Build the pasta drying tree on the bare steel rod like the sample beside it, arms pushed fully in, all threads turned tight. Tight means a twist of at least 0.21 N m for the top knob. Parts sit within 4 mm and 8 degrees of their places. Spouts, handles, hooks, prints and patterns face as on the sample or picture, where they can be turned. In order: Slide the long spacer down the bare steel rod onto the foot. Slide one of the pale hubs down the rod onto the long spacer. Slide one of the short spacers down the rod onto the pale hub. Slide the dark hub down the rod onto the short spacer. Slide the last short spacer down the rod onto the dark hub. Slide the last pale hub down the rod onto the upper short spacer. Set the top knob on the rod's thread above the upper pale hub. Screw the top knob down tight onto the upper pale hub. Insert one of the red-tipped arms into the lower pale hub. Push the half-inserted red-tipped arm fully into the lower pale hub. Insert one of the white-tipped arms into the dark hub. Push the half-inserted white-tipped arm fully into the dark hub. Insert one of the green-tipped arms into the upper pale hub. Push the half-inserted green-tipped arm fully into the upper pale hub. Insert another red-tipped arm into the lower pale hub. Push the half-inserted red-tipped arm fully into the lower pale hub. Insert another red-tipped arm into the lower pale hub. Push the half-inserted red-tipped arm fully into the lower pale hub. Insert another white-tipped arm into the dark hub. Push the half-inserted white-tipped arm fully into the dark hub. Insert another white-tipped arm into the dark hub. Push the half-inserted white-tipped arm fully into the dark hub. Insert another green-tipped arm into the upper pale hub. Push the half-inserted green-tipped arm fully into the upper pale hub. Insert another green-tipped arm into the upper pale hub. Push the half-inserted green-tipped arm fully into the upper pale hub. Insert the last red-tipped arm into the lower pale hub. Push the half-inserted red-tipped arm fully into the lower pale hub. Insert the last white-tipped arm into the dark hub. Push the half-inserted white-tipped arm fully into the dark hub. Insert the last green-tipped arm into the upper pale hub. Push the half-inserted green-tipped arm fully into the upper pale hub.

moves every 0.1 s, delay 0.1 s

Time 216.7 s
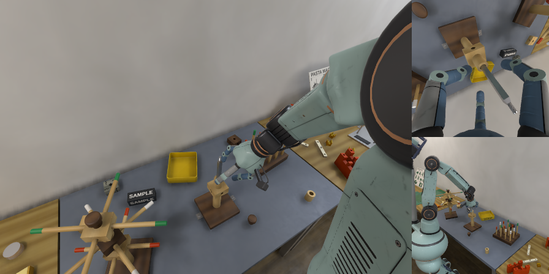C542 R519618344453588512415452522069t500473647i543525646m456525647e539505273 E471542

R519492511498503498500
R517499524498505497500
R514505537497507496500
R511508546496509496500
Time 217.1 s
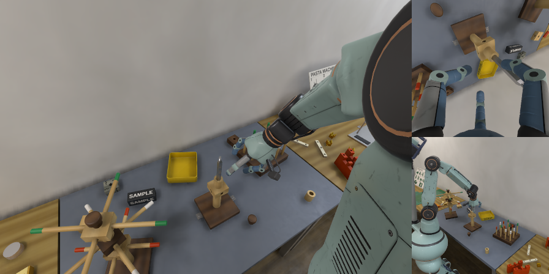C542 R527616351457589512415455528069t500473647i543525646m456525647e540506275 E471542

R508510549497509496500
R506511550497509495500
R504513551497510495500
R503514551498510496500
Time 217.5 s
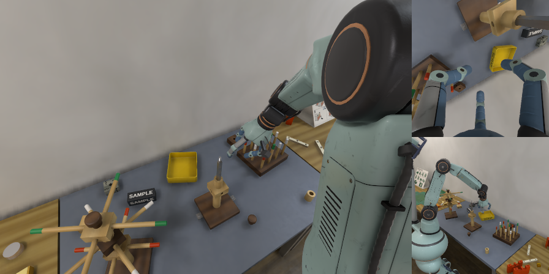C542 R531620372465593512417463541069t500473647i543525646m456525647e542511292 E471542

R503514551498510496500
R503515550498510495500
R502516549498509495500
R501517549499509496500
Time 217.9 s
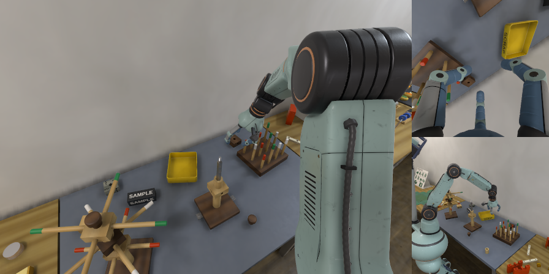C542 R533627394473595512422471555069t500473647i543525646m456525647e542521310 E471542

R502518548499510496500
R503519548499510496500
R503521545499510496500
R505524543499510496500
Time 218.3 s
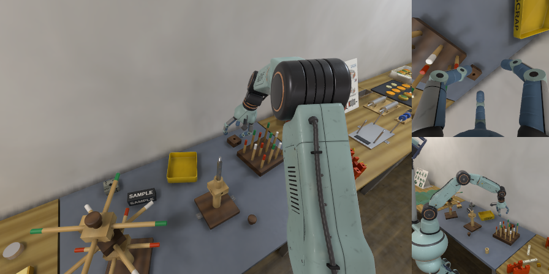C542 R534635415480597512429477566069t500473647i543525646m456525647e542536326 E471542

R507528540500510495500
R509532535500510496500
R511535526499509497500
R512536518499507497500
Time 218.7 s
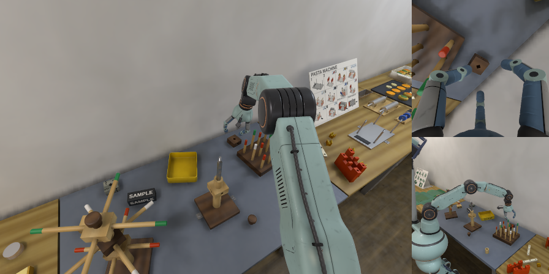C542 R538648431488599513438483577069t500473647i543525646m456525647e542556339 E471542

R509531510500504498500
R504523504501502499500
R502516501
R500509500
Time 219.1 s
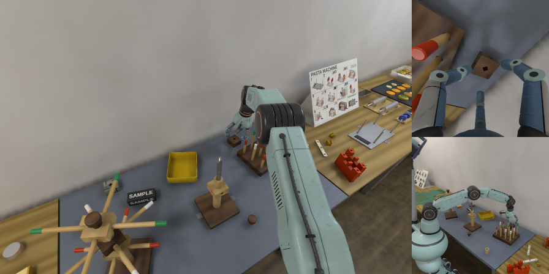C542 R541660434492599512442485580069t500473647i543525646m456525647e544569344 E471542

R500504500
hold
hold
hold
R500507500
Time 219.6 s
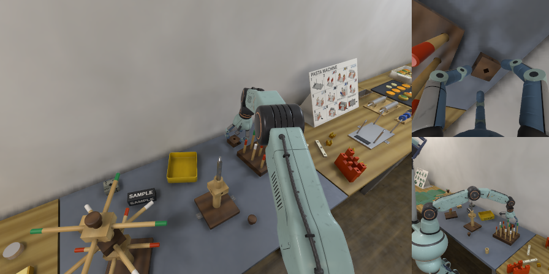C542 R542661435492599513442485580069t500473647i543525646m456525647e544570345 E471542

R500515500
R500520500
R500521500
R500518499
